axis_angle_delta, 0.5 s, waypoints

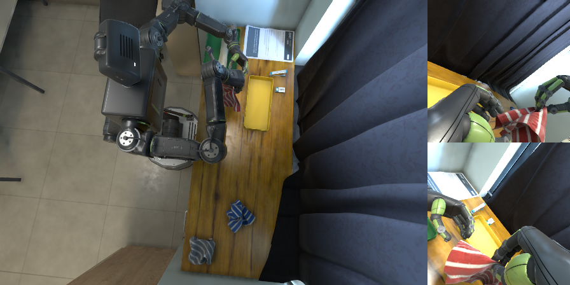R 418 101 1011, -1 0 -100, 94 35 -1, 0, tips 15 44 123, 21 55 126, 4 55 124, -13 50 122, -28 52 109. L 431 203 937, -32 -95 0, -95 32 0, 36, tips 15 -23 124, 21 -72 126, 4 -74 125, -13 -73 122, -28 -75 109. Base. Camera 367 -360 1922, -2 20 -98, 100 8 0

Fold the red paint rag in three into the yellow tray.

right position: 0.0 0.0 0.0; thumb: 0.2 1.6 -0.7; index: -0.1 -1.3 -0.5; middle: 0.0 -0.4 -0.2; ring: 0.0 0.1 0.0; little: 0.0 0.0 0.0
left position: 0.1 -0.4 0.0; rotation: -0.88 0.11 -0.46 1.7; gripper: 3.6; thumb: 0.0 0.1 0.1; index: 0.0 0.0 0.0; middle: 0.0 0.2 0.1; ring: 0.0 -0.1 0.0; little: 0.0 -0.1 0.0
base: 0.0 0.0 0.0
